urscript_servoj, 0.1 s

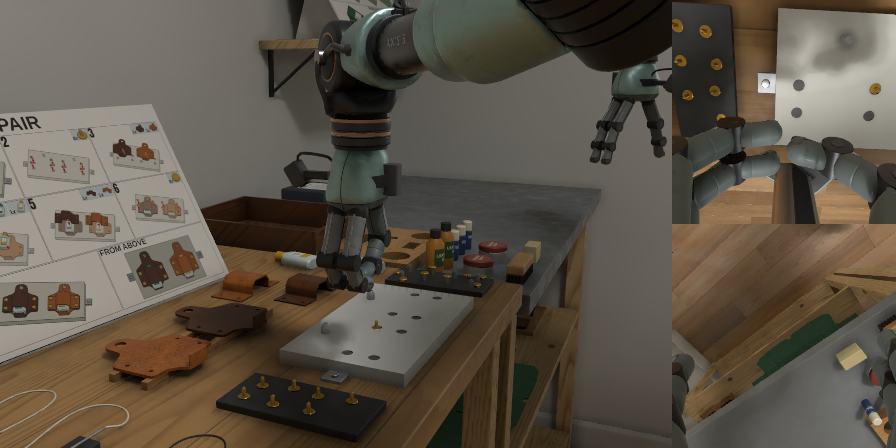R joints 25 0 82 0 -107 -90, 545 -236 180, 0 0 -100, 0 100 0, 126, tips 0 -75 146, 12 74 147, -12 74 147. L joints -15 41 103 39 -85 133, 351 421 99, 0 0 -100, 57 -82 0, 3, tips 0 11 129, 12 -9 130, -12 -10 130. Torso joints 917. Base. Camera -247 785 326, 85 -48 -22, -49 -87 0
servoj([0.4369, -0.0018, 1.4387, -0.0030, -1.8755, -1.5711]) # right
rq_move(0) # right
set_thumb([0.000, -0.075, 0.146]) # right
set_index([0.012, 0.074, 0.147]) # right
set_middle([-0.012, 0.074, 0.147]) # right
servoj([-0.2601, 0.7131, 1.7972, 0.6855, -1.4817, 2.3210]) # left
rq_move(249) # left
set_thumb([0.000, 0.011, 0.129]) # left
set_index([0.012, -0.009, 0.130]) # left
set_middle([-0.012, -0.010, 0.130]) # left
set_torso([0.917])
set_base([0.000, 0.000, 0.0000])

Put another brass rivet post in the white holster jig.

servoj([0.4359, -0.0023, 1.4407, -0.0036, -1.8762, -1.5711]) # right
servoj([-0.3236, 0.7480, 1.7726, 0.7110, -1.3958, 2.3117]) # left
rq_move(248) # left
set_middle([-0.012, -0.009, 0.130]) # left
set_base([0.000, 0.000, 0.0001])
